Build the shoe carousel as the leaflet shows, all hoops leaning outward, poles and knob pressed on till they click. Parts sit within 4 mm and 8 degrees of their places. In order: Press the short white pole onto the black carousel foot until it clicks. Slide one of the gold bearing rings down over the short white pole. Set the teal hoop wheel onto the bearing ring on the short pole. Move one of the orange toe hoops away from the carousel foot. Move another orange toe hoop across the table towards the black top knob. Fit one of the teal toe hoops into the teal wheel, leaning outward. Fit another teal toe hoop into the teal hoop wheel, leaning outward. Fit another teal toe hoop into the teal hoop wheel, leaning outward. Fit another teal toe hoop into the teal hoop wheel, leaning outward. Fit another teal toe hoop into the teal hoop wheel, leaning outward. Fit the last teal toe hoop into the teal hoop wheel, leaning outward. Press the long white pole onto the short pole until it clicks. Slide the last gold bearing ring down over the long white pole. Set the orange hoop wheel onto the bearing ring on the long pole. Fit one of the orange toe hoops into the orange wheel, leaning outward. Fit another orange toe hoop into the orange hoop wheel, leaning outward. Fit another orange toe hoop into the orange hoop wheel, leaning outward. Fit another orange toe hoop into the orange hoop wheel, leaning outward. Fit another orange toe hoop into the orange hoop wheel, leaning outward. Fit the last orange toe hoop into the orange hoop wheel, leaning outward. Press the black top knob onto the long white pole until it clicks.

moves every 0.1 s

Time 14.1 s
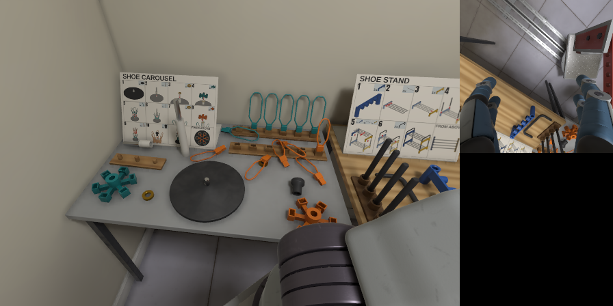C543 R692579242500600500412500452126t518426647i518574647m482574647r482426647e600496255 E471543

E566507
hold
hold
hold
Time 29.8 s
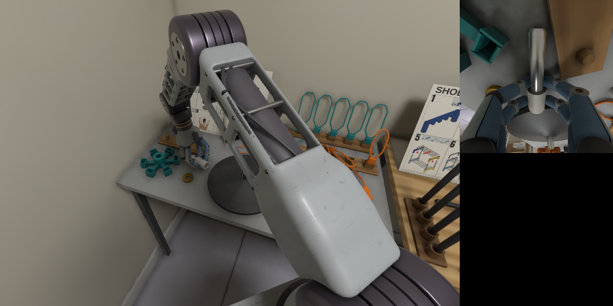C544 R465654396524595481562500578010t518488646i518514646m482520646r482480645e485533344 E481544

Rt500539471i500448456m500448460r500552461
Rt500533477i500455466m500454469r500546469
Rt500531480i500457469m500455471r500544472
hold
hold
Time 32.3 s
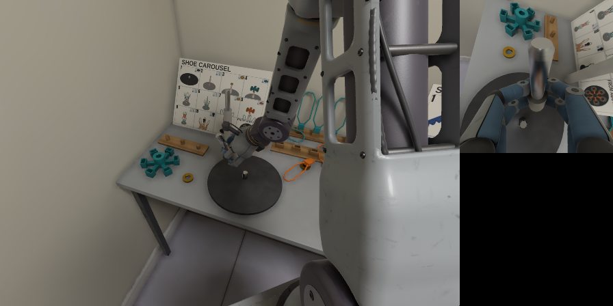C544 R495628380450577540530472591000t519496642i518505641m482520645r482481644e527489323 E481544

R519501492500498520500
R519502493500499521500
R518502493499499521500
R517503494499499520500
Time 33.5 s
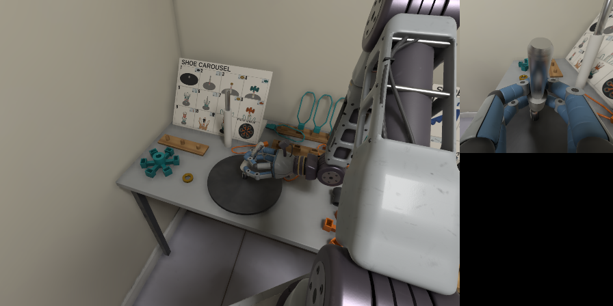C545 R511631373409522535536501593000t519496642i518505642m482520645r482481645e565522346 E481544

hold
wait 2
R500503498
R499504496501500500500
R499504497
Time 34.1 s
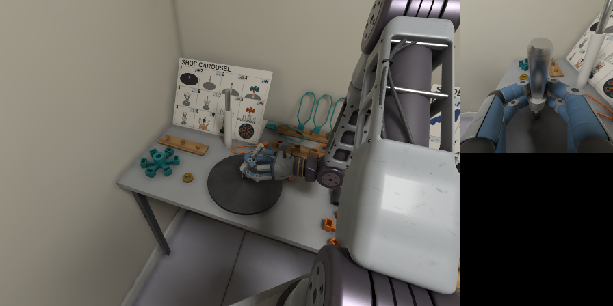C545 R511632373409522535536500593000t519496642i518505642m482520645r482481645e566523346 E481544

hold
hold
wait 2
R501505499500500501500
R501511499501500502500
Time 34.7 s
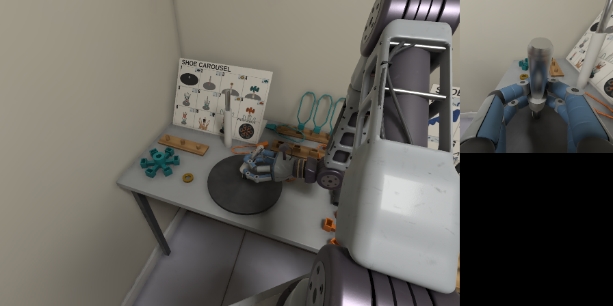C544 R511633372409521535536500593000t519496642i518505642m482520645r482481645e566524347 E481544

R501516499
R500518500t499525482i500464472m500453467r500546470
R498521501t499529478i500460466m500449461r500550464
R498521501t499532474i500457459m500446455r500554456
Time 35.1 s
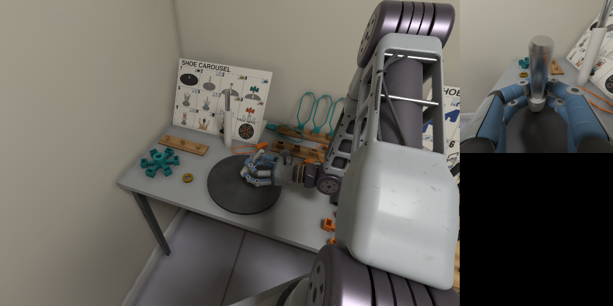C544 R511637373408518536536499593000t519496642i518505641m482519645r482480644e568530350 E481544

R498522501t499533472i500455456m500445452r500555453
R500501501500500500500
Ri500455457m500445453
R499502501
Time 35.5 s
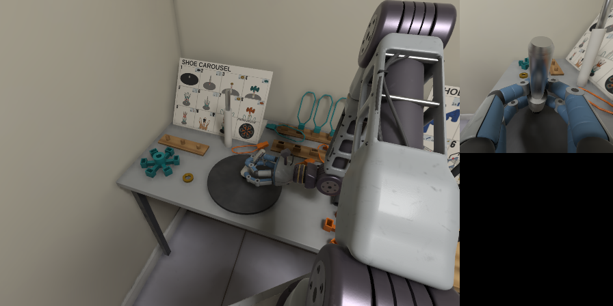C544 R511637372408518536536499593000t519496642i518505641m482519645r482481644e568530349 E481544

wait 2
R499501501
Rt500532472i500456457
R500500500
R499496500t500533472
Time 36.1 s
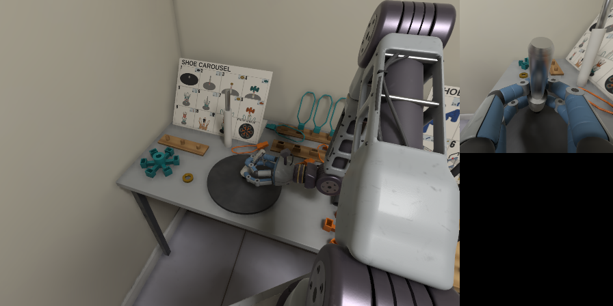C545 R511637372408518536536499593000t519496642i518505641m482520645r482481644e568530349 E481544

R499490500499500499500
R498485500m500444452r500555454
R498485500499500499500
R498490500
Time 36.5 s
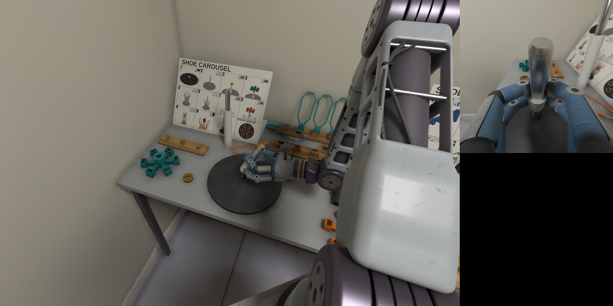C544 R511631372409520536536500593000t519496642i518505641m482520645r482481644e567525347 E481544

R500494500500500499500
R500499500
hold
hold
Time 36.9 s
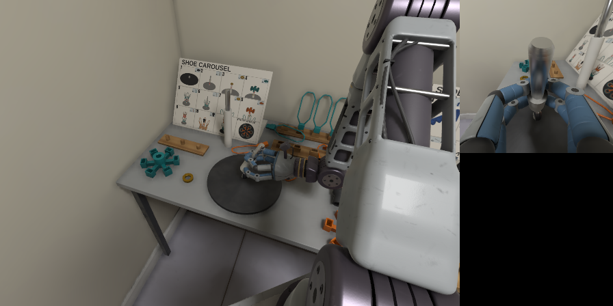C544 R511631372409521536536499593000t519496642i518505641m482520645r482481644e566523346 E481544

hold
R500505500
R500510501
R499512501
R499512501
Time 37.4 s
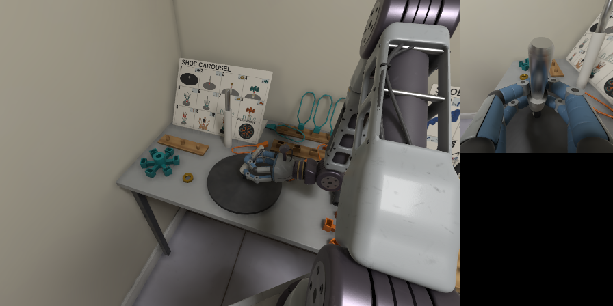C545 R511634372409521536536500593000t519496642i518505641m482520645r482481644e567526348 E481544

R500513500
R500517500
R499517500
R498519500
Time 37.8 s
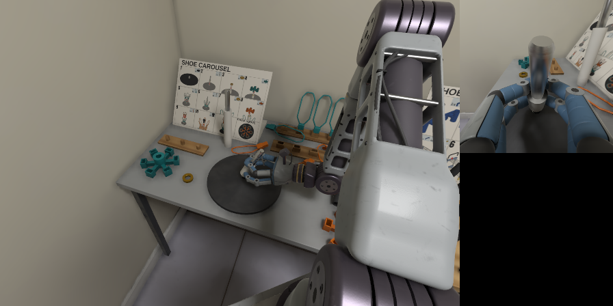C544 R511637373409519536536499593000t519496641i518505641m482519645r482481644e568530350 E481544

R498520500m500445453
R500501501500500500500
hold
R499502501
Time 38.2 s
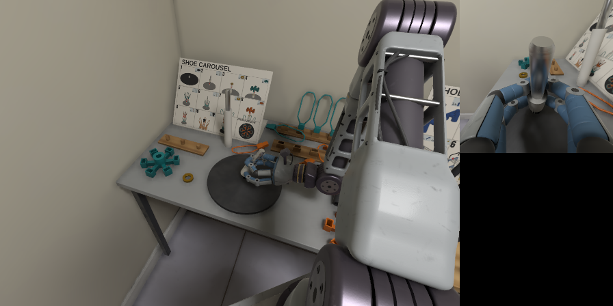C544 R511637372409519536536499593000t519496642i518505641m482519645r482481644e568530349 E481544

hold
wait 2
R500501501t499532473
R500500500i500457458
R500499500
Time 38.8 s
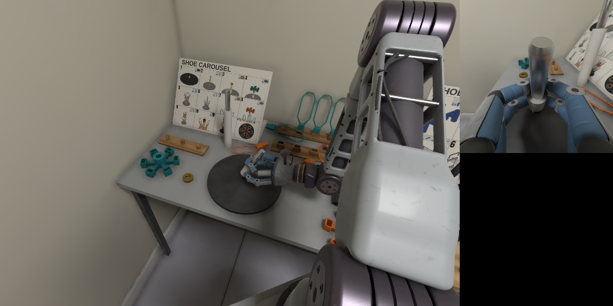C544 R511637372409519536536499593000t519496642i518505641m482520645r482481644e568530349 E481544

R499495500
R498489500500500499500
R498484500
R498484500500500499500t499533473i500456458
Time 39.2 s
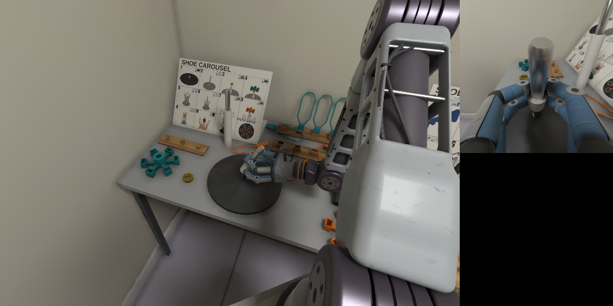C545 R511632372409520536536498593000t519496642i518505641m482520645r482481644e567526348 E481544

R499489501i500456457
R499494500m500444452
hold
hold
hold
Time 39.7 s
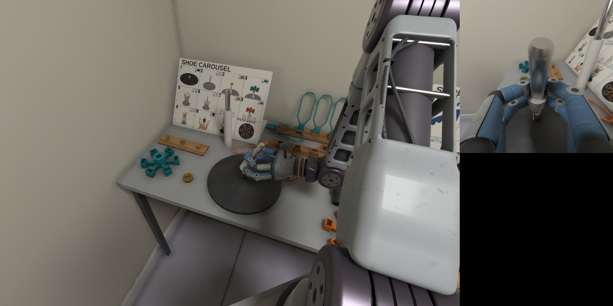C545 R510630372409520536536498593000t519496642i518505641m482520645r482481644e566522346 E481544

R500505501499500499500
R500510501498500498500
R500513501
R500512500
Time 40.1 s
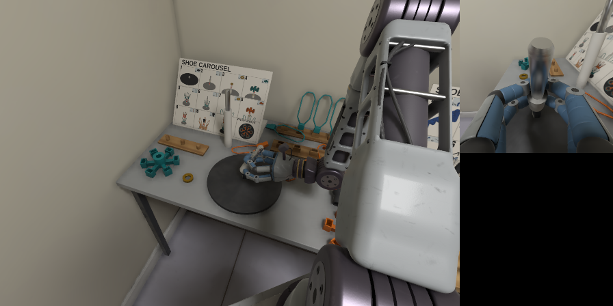C545 R510634373409522536536499593000t519496642i518505641m482520645r482481644e566524347 E481544

R500514500
R500515500
R499517500
R499517500m500445453
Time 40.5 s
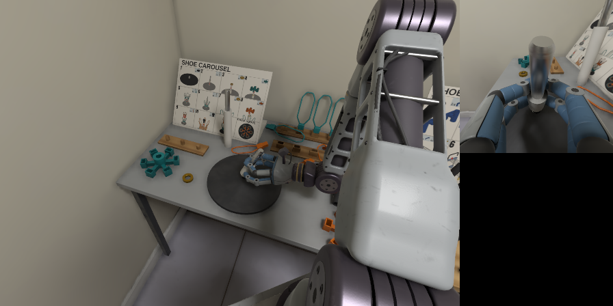C544 R511637373409521536536499593000t519496642i518505641m482519645r482481644e567529349 E481544

R498518500
Ri500456458
R500501501500500500500
hold
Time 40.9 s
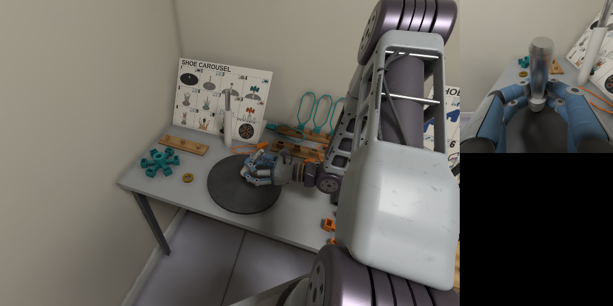C545 R511636372409521536536499593000t519496642i518505641m482519645r482481644e568529349 E481544

hold
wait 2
R499501501
R499500501t500532473
R500499500i500457458
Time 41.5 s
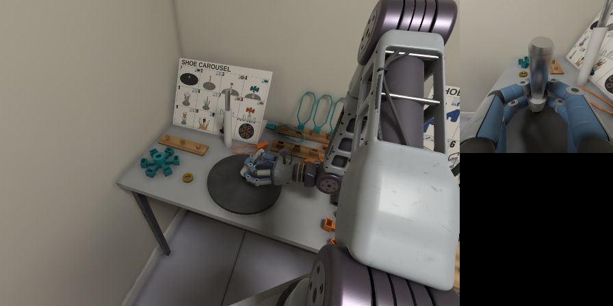C544 R511637372409521536536499593000t519496642i518505641m482520645r482481644e568529349 E481544

R500497500500500500500
R499491500
R498484500500500499500
R498482501i500456458
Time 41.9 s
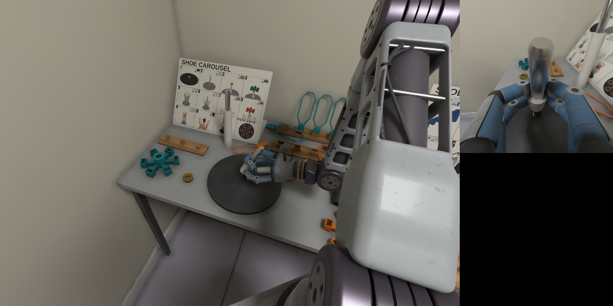C544 R511632372409521536536498593000t519496642i518505641m482520645r482481644e567525347 E481544

R498484501t499533473
hold
hold
R500500500
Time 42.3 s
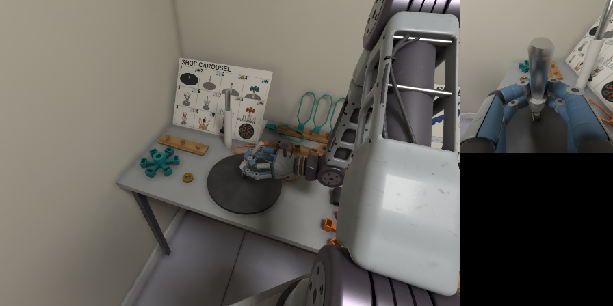C545 R510629372409522536536498593000t519496642i518505641m482520645r482481644e565521345 E481544

hold
hold
R500500500499500499500
R499501501498500493500m500444452
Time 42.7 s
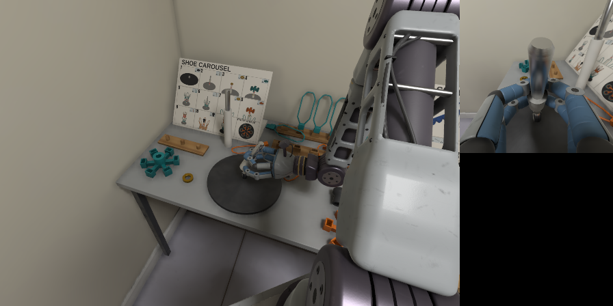C545 R510629372409523536536499593000t519496642i518505641m482520645r482481644e565520345 E481544

R498502501496500486500
R497503500495500482500
R497503500495500482500
R497503501496500483500
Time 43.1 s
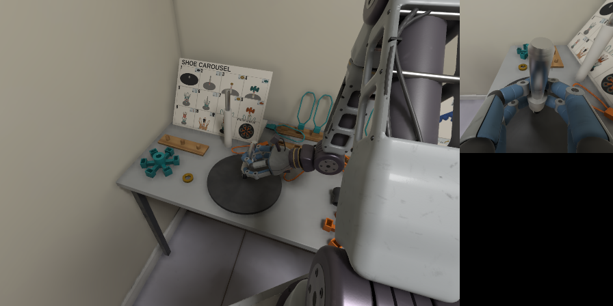C544 R509631373418546534536496593000t519496642i518505641m482520645r482481644e558510340 E481544

R497502500496500485500
R499501500497500491500
hold
hold
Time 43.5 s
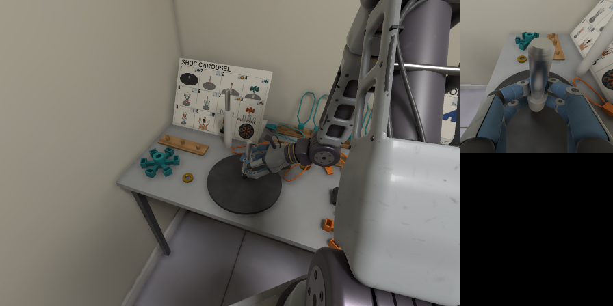C544 R509632373423555532535496593000t519496642i518505641m482520645r482481644e553504336 E481544

hold
hold
R499506500500500499500
R499512500500500498500
R499516500
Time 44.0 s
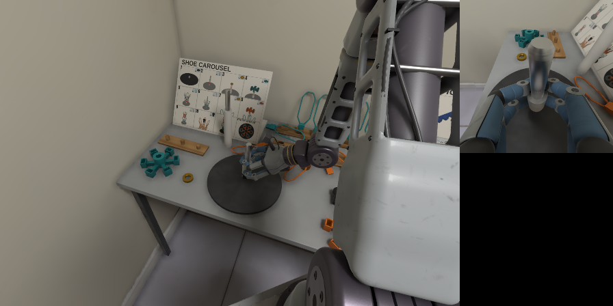C544 R509634373424556532535495593000t519496642i518505641m482520645r482481644e553505338 E481544

R500516500
R500524500
R499529500i500456459m500445453
R500501501500500500500i500456461
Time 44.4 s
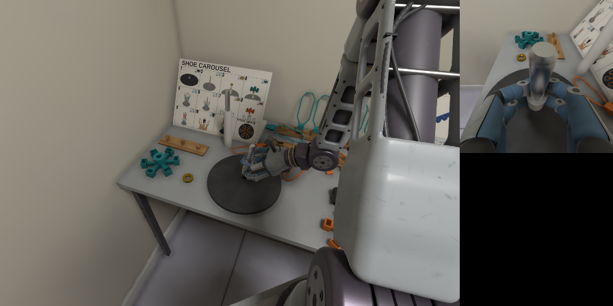C544 R510635373422554533535494593000t519497641i518505638m482519645r482480644e554508340 E481544

Ri500457463
Ri500456461m500445452r500555453
Ri500456459
hold
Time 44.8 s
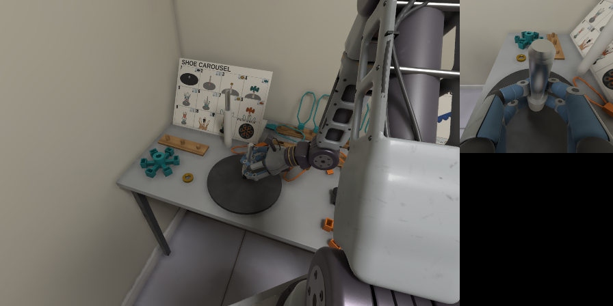C544 R509634373422554533535494593000t519496642i518505640m482519645r482481644e554507339 E481544

Ri500456460r500555454
R499500500t500532473i500457460
R500499500i500458460
R500498500t499531473
R499495500500500499500
